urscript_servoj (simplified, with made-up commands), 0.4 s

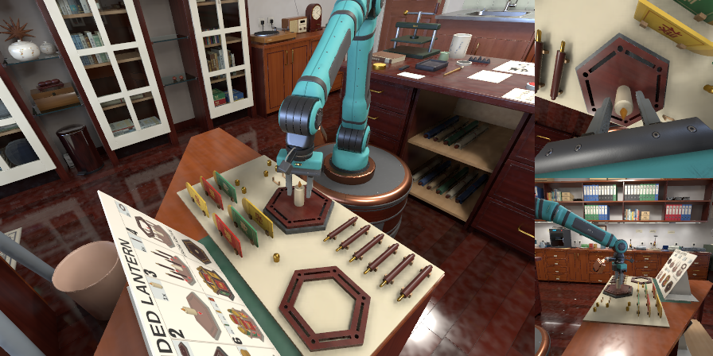R joints -12 11 105 0 64 167, 717 143 77, -1 0 -100, 43 -90 0, 42. Base. Camera 1198 474 546, -59 -55 -58, -65 76 -5
servoj([-0.2152, 0.1929, 1.8333, -0.0024, 1.1207, 2.9117])
rq_move(158)
set_base([0.000, 0.000, 0.0000])

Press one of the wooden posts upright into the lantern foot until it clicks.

servoj([-0.2159, 0.1817, 1.8080, -0.0024, 1.1575, 2.9164])
set_base([0.000, 0.000, 0.0001])
